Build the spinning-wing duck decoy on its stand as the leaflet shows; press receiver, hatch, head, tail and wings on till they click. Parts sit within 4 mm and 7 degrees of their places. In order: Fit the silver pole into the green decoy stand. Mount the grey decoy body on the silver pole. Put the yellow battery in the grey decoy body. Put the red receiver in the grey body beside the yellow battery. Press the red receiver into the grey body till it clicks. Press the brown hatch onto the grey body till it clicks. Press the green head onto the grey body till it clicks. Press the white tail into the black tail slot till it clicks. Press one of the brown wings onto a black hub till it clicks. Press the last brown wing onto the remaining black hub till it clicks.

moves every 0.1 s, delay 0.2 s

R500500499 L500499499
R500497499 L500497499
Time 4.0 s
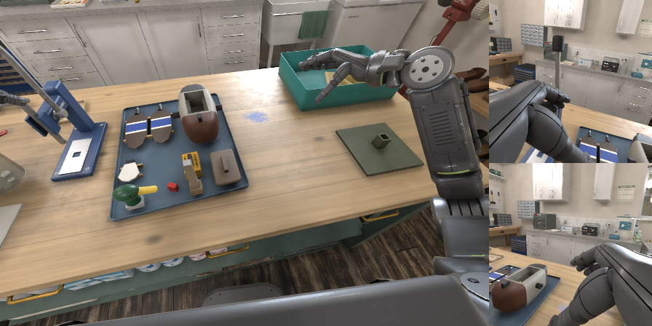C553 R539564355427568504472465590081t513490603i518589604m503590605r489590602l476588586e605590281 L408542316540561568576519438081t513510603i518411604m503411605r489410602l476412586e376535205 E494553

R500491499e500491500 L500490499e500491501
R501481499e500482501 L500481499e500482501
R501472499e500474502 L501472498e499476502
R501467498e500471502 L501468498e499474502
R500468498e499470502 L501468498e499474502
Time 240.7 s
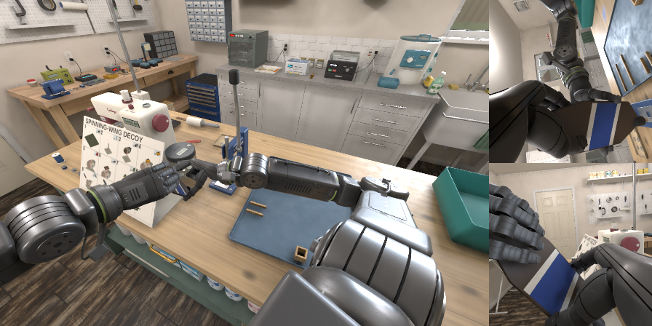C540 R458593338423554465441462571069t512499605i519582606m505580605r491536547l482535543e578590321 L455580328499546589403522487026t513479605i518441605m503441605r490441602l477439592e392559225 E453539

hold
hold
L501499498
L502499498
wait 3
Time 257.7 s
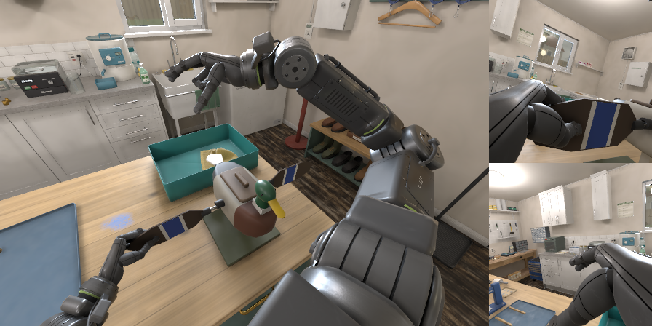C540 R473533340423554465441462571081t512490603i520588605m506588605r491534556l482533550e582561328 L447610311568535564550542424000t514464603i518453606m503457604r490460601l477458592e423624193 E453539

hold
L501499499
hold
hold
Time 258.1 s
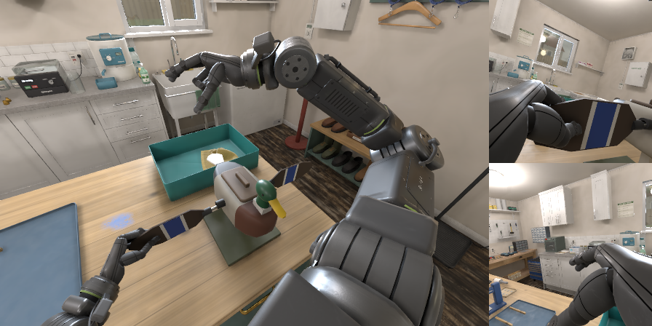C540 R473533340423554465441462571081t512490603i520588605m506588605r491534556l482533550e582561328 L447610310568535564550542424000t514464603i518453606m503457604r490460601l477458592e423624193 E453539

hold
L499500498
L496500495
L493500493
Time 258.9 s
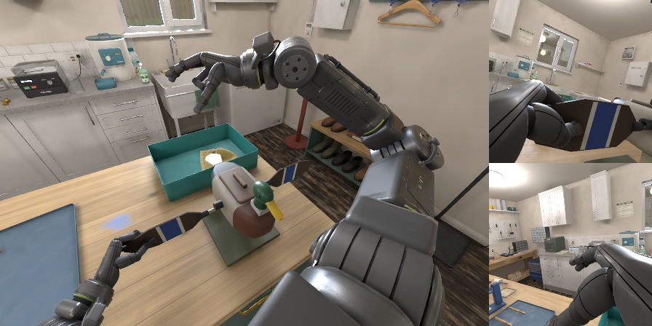C540 R472533340423553465441462571081t512490603i520588605m506588605r491534556l482533550e581560327 L444610309568535564550542424000t514464603i518453606m503457604r490460601l477458592e419622190 E453539

L499499499
hold
hold
L500499498t504459467m501515491
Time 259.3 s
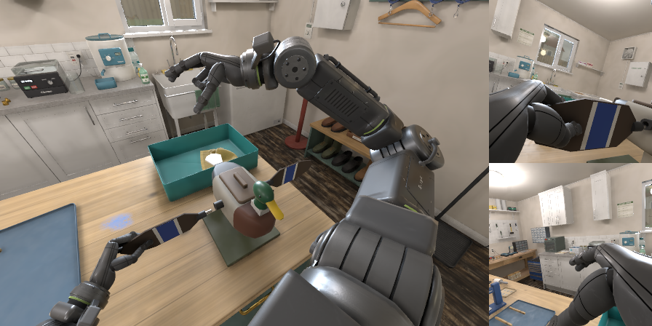C540 R472533340423554465441462571081t512490603i520588605m506588605r491534556l482533550e582561327 L443610308568535564550542424000t514464603i518453606m503457604r490460601l477458592e419621190 E453539

L502498499499499500500
L505497499498499500500
L507496500497498500500m500513492
L507496500497498500500
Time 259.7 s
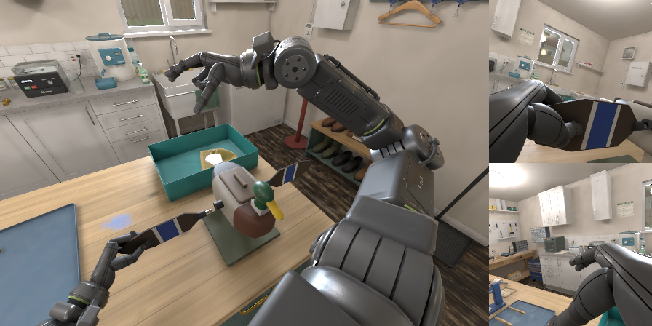C540 R472533340423554465441462571081t512490603i520588605m506588606r491534556l482533550e582560327 L444610308568536564550542424000t514464603i518453606m504457604r490460601l477458592e420622190 E453539

L506496501497498500500
L506497501498498500500
L506498502
L506499502
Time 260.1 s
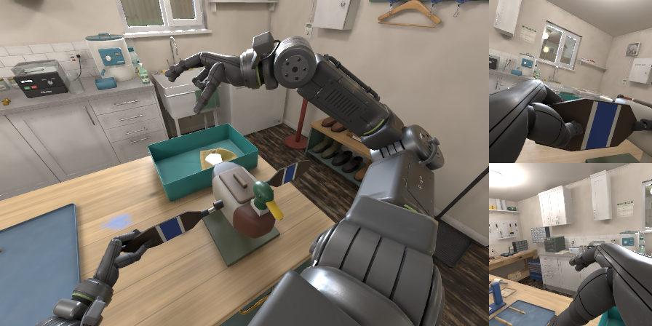C540 R472533340423553465441462571081t512490603i520588605m506588605r491534556l482533550e582560327 L445609309566538564551539424000t514464603i518453606m504457604r490460601l477458592e424625192 E453539

L506499503
L506499502
L507499502
L507499502
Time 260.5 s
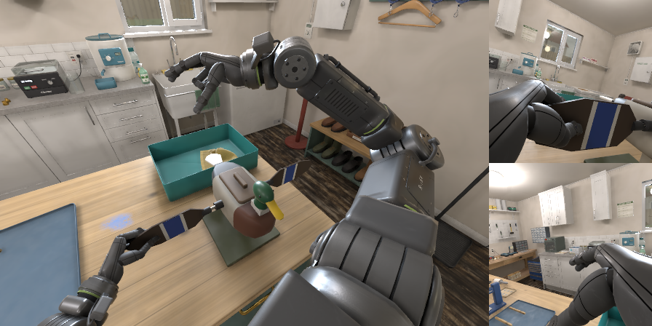C540 R472533340423554465441462571081t512490603i520588605m506588605r491534556l482533550e582560327 L447609310566539565552539424000t514464603i518453606m504457604r490460601l477458592e427626193 E453539

L506499502
L505499502
hold
hold
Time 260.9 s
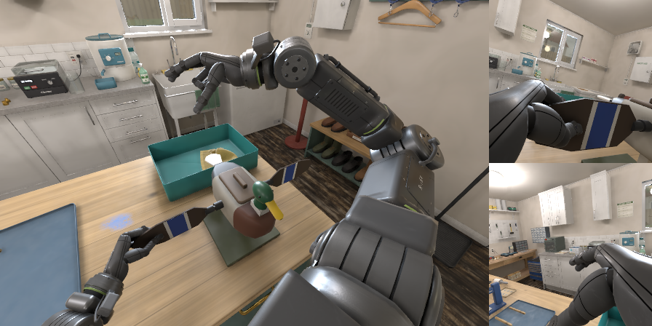C540 R472533340423554465441462571081t512490603i520588605m506588605r491534556l482533550e582560327 L449608311566539565552539424000t515464603i518453606m504457604r490460601l477458592e429627195 E453539

hold
hold
L502498499500500501500
L502496500499500502500
L503494500
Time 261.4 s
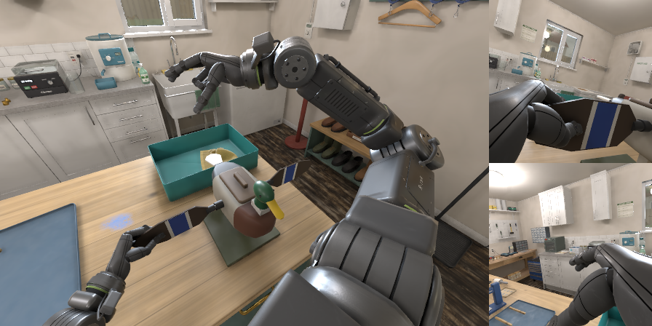C540 R472533340423554465441462571081t512490603i520588605m506588605r491534556l482533550e582560327 L450608312566539565552539424000t514464603i518453606m504457604r490460601l477458592e429627195 E453539

L504493501498500503500
L504493501
L505493502498500503500
L506493502
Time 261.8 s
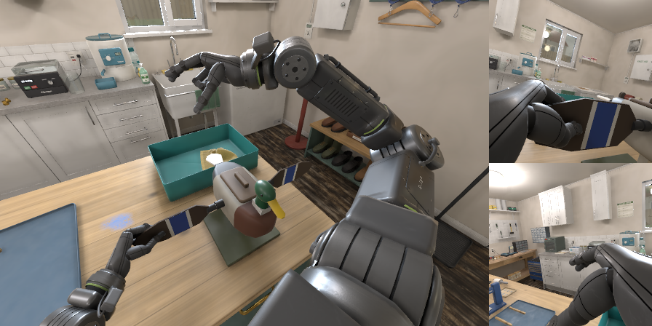C540 R473533340423554465441462571081t512490603i520588605m506588605r491534556l482533550e582561328 L450607312565541564551539423000t514464603i518453606m504457604r490460601l477458592e430627197 E453539

L508495503
L510497504500501501500
L511499505
L512500506
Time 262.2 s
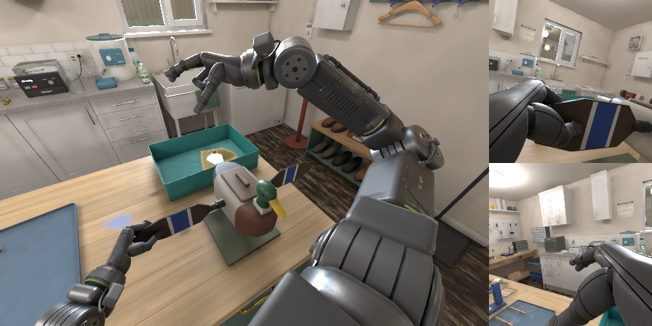C539 R473533340423554465441462571081t512490603i520588605m506588605r491534556l482533550e582561328 L451605313564543564551539423000t514464603i518453606m504457604r490460601l477458592e431628199 E453539

L513501507
L515501508t509456460i498532480r501504498
L516502509
L517502509
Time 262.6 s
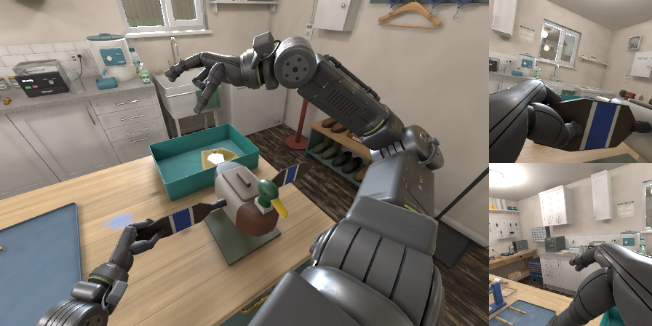C539 R473533340423554465441462571081t512490603i520588605m506588606r491534556l482533550e583561329 L452605314564543564550540423000t514464603i517453606m504457604r490460601l477458592e433628201 E453539

hold
L504501502
hold
L504501502
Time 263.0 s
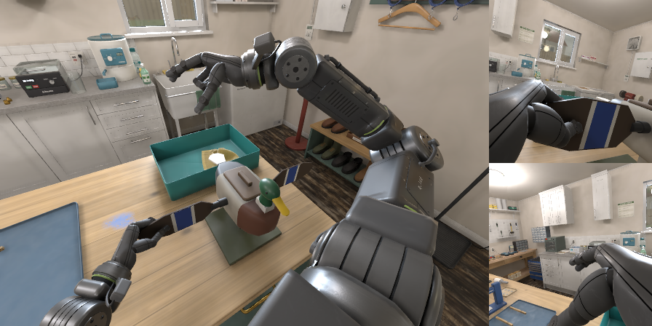C539 R473533340424554465440462571081t512490603i520588605m506588605r491534556l482533550e584561329 L453605314564543564550540423000t516463602i517453606m504457604r491460601l477458592e434628202 E453539

L506500502500500500500
hold
hold
L504508501501500497500t502474485i499518492m500507497r500502499
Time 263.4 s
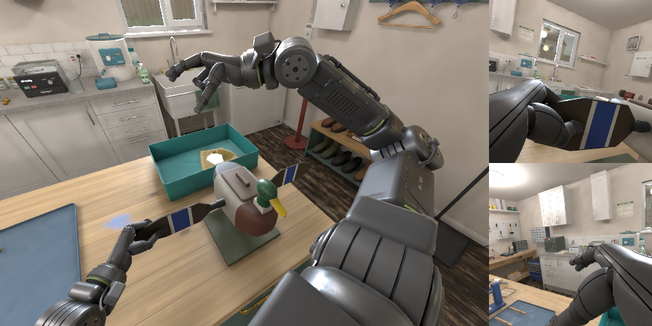C539 R473533340423554465441462571081t512490603i520588605m506588605r491534556l482533550e583561328 L452605313564543564550540423000t516463602i517453606m504457604r491460601l477458592e431627199 E453539

L501513499502500495500t499500500i500501500m500501500r500501500
L501514499502500495500t500501500i500499500m500499500r500499500l500499500
Lt500501500i499499500m500498500r500498500l500498500
Lt500501499i499498499m500498499r500497500l500497500
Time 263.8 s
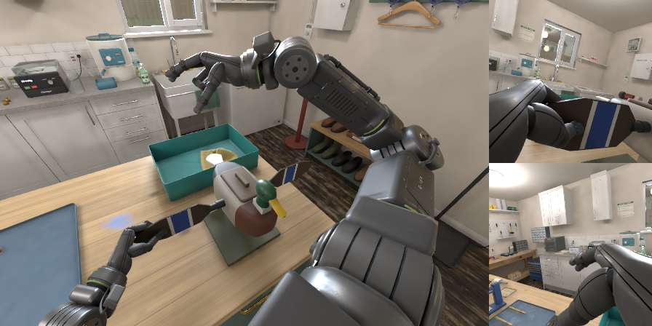C539 R473533340423554465441462571081t512490603i520588605m506588605r491534556l482533550e582561328 L451607312565540564551539424000t516466603i518451606m504456604r491460601l477458592e431628197 E453539

L500501499t500501499i499498499m500498499r500497500l500496500
L494497495t499510500i500492499m500490500r500491500l500488500
L487493490t498518501i500488499m500485501r500487500l499483500
L476487483t498520502i501485500m499481502r499478501l500483500
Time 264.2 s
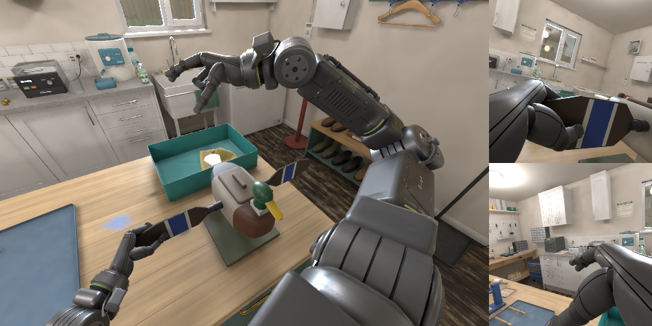C540 R472533340423553465441462571081t512490603i520588605m506588605r491534556l482533550e581560327 L450608312566539565552539424006t516468603i517448605m504451603r491455601l477453592e430628196 E453539

L468483477t498519501i501484500m499481501r499477501l499481500
L462479471t499516500i500486500m499484500r499483501l501485499
L461476466t499511500m500491500r499488500l501490499
L464471454i500495500m500496500
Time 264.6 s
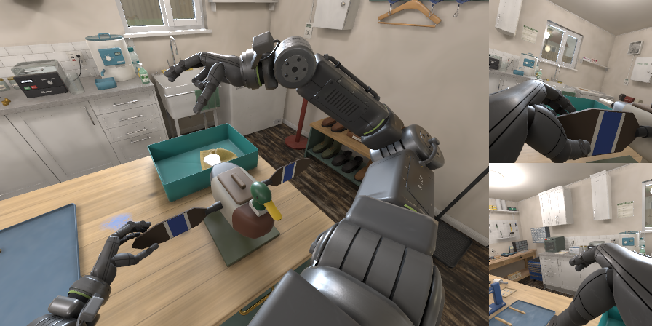C540 R472533340423553465441462571081t512490603i520588605m506588605r491534556l482533550e581560327 L442604307566539565552539424050t513491604i518429605m503429605r490430602l476429592e423624191 E453539

L469468443
L474465434l500499500
L479465433l500499500
L486473449l500498500
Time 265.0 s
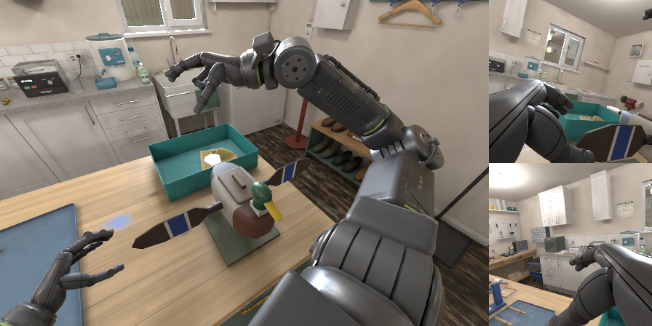C540 R473533340423553465441462571081t512490603i520588605m506588605r491534556l482533550e582561327 L431595291565539565552539424060t512497604i518424605m503425605r489424602l477425591e413615175 E453539

hold
L498493487
hold
hold
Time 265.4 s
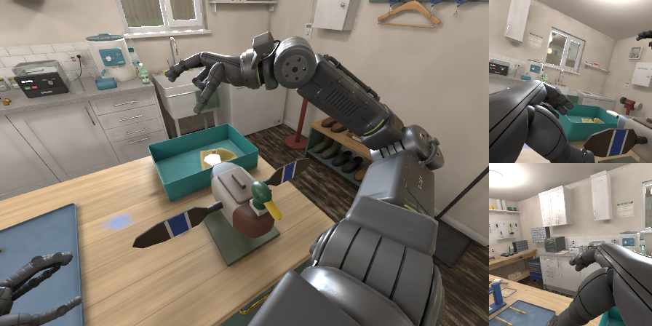C539 R472533340423554465441462571081t512490603i520588605m506588605r491534556l482533550e582561328 L428589280565539565552539424061t512497604i518424605m503425605r489424602l477424591e408605163 E453539

hold
hold
hold
hold
